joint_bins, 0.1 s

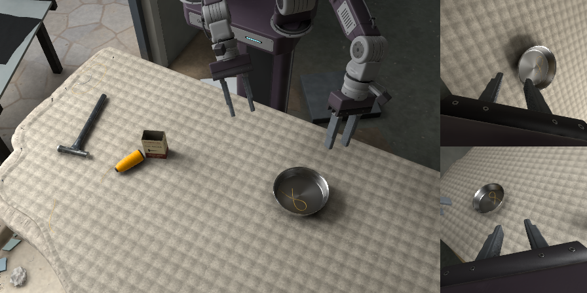R joints -40 38 74 15 25 -7, 534 250 235, 46 52 -72, 63 -76 -15, 44. L joints 44 38 65 18 60 3, 504 517 214, 39 0 -92, 75 -59 32, 44. Torso joints 743. Camera 1290 648 1229, -50 -32 -81, -49 87 -4

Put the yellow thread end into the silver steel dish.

done
